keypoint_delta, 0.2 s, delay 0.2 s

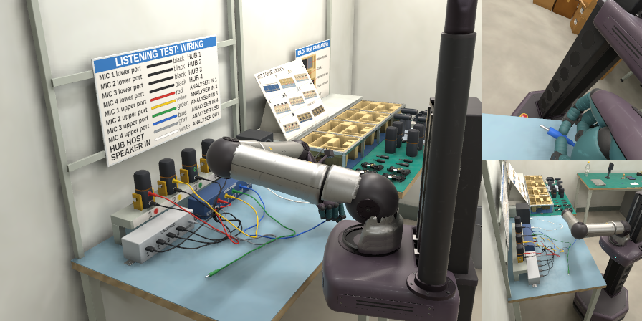R 249 698 1300, 14 99 9, 53 0 -85, 0, tips 18 37 105, 19 54 108, 6 45 63, -10 42 56, -22 42 51. Base. Camera 729, -2 35 94, 100 4 0

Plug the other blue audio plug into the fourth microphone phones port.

R550496605489501505498501514t502515491i503484489m500500500r500500500l501499501 B500500500
